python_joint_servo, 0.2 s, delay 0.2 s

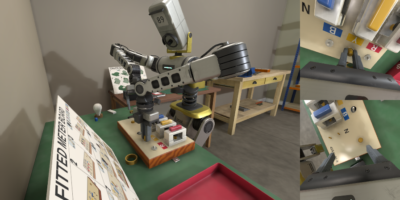R joints 114 27 -114 129 -90 45 21, 310 8 913, 7 39 -92, 98 -18 0, 98. L joints 109 54 -122 119 -88 71 -108, 380 225 858, 0 1 -100, -18 98 1, 17. Torso joints 359. Base. Camera 622 705 1183, -46 -84 -29, -87 49 -2
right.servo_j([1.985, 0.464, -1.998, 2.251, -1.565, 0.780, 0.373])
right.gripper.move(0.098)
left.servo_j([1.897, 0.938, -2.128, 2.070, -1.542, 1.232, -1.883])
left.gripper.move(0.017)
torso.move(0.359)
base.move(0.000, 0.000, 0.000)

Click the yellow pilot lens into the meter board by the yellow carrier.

right.servo_j([1.984, 0.463, -1.996, 2.244, -1.556, 0.782, 0.363])
left.servo_j([1.867, 0.928, -2.138, 2.054, -1.562, 1.207, -1.883])
left.gripper.move(0.000)
torso.move(0.358)
